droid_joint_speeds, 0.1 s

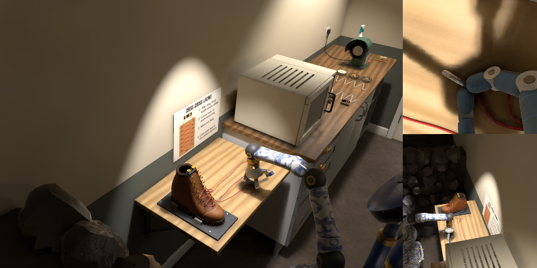R joints 51 38 42 70 -37 84 -75, 514 -292 801, -9 -20 -97, 40 89 -22, 57, tips 0 -92 137, 9 0 131, -9 0 131. Torso joints 256. Base. Camera 121 1125 2038, 38 -75 -54, -87 -48 5

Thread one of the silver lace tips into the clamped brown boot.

[-0.03, -0.02, 0.00, -0.13, 0.02, 0.12, -0.06, 0.71, 0.000, 0.000, 0.000, 0.000, 0.000, 0.000, 0.000, 0.000, 0.000, 0.000, 0.000, 0.000, 0.00]
